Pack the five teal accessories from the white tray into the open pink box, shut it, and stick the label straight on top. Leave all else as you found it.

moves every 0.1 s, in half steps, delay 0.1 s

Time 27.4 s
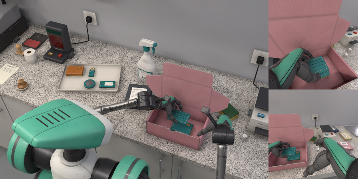C546 R561764455464582544576499565096t515488623i521606624m504606625r487607622l472604602e548787360 L535799496551582475457499410041t516491625i515415626m506455562r490458556l478459551e419788489

L515562492e503520486
L514552491e503518486
L510536494e503508495
L506522497e500498500
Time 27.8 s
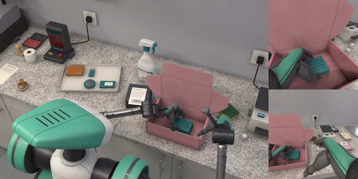C546 R561764455464582544576499565096t515488623i521606624m504606625r487607622l472604602e548787360 L539811494551582475457499410041t516491625i515415626m506455562r490458556l478459551e420792487

L503508499e499496502
L500504500e499498502
hold
hold
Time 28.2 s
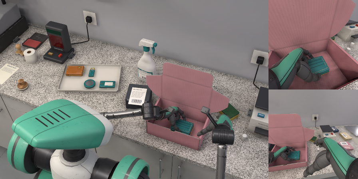C546 R561765455464582544576499565096t515488623i521606624m504606625r487607622l472604602e548787360 L539813494551582475457499410041t516491625i515415626m506455562r490458556l478459551e420792487

Lt500489499i500511499r500499500
Lt500496500i500504500
Lt500501500i500499500r500501500
Lt500501500i500499500r500501500
Lt500502500i500498500
Lt500502500i500498500
Lt499505500i500495500m500501502r500500501l500501501
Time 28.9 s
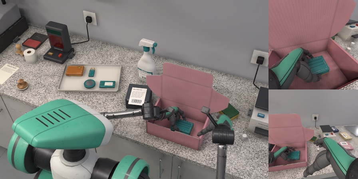C546 R561764455464582544576499565096t515488623i521606624m504606625r487607622l472604602e548787360 L539813494551582475457499410044t516493625i515412625m506455562r490458556l478459551e420792487

Li500496500m500501506r500502503l501502503
Lm500502507r500501506l501502505
Lm500501507
Lm500500506r500500503
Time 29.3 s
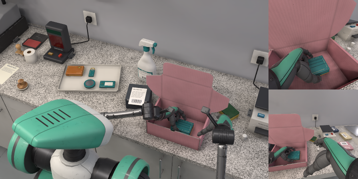C546 R561764455464582544576499565096t515488623i521606624m504606625r487607622l472604602e548787360 L539813494551582475457499410050t516497625i515408625m506457569r490460561l479461555e420792487

L500498500r500500502l500500502
Lr500500502
Lr500500502l500500502
Lm500500501r500500502
L500498500r500500502l501500502
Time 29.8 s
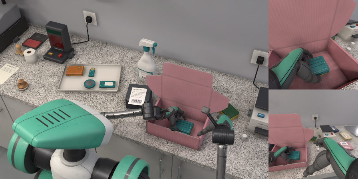C546 R561764455464582544576499565096t515488623i521606624m504606625r487607622l472604602e548787360 L539813494551582475457499410050t515498625i515408625m506457574r490460564l478461558e420792487

L498494499
L492478503
L486456506
L477428506500498500500
